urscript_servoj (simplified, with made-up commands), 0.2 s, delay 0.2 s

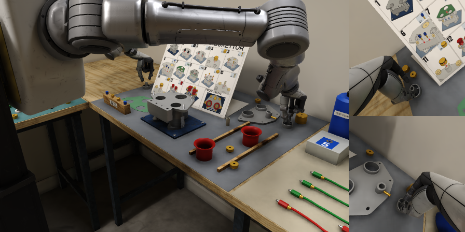R joints 69 68 -105 85 41 -28 83, 729 -458 34, 0 0 -100, 99 -17 0, 3, tips 16 35 135, 17 63 136, 7 47 81, -11 43 71. L joints 67 61 -94 104 34 -43 79, 692 239 56, 0 0 -100, -99 17 0, 13, tips 15 -30 135, 17 -71 135, 7 -47 80, -11 -43 71. Torso joints 759. Base. Camera -285 -764 537, 68 58 -45, 64 -77 -2
right: servoj([1.1965, 1.1868, -1.8307, 1.4883, 0.7209, -0.4930, 1.4421])
right: rq_move(247)
right: set_thumb([0.016, 0.035, 0.135])
right: set_index([0.017, 0.063, 0.136])
right: set_middle([0.007, 0.047, 0.081])
right: set_ring([-0.011, 0.043, 0.071])
left: servoj([1.1717, 1.0597, -1.6463, 1.8128, 0.5859, -0.7495, 1.3797])
left: rq_move(222)
left: set_thumb([0.015, -0.030, 0.135])
left: set_index([0.017, -0.071, 0.135])
left: set_middle([0.007, -0.047, 0.080])
left: set_ring([-0.011, -0.043, 0.071])
set_torso([0.759])
set_base([0.000, 0.000, 0.0000])

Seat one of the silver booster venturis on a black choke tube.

right: servoj([1.2092, 1.2102, -1.8309, 1.5279, 0.7239, -0.4881, 1.4261])
right: rq_move(255)
right: set_thumb([0.018, 0.056, 0.127])
right: set_index([0.021, 0.041, 0.127])
right: set_middle([0.007, 0.047, 0.075])
right: set_ring([-0.011, 0.044, 0.067])
left: servoj([1.1713, 1.0606, -1.6460, 1.8142, 0.5848, -0.7500, 1.3804])
left: set_thumb([0.015, -0.029, 0.135])
left: set_index([0.016, -0.071, 0.135])
left: set_ring([-0.011, -0.043, 0.072])
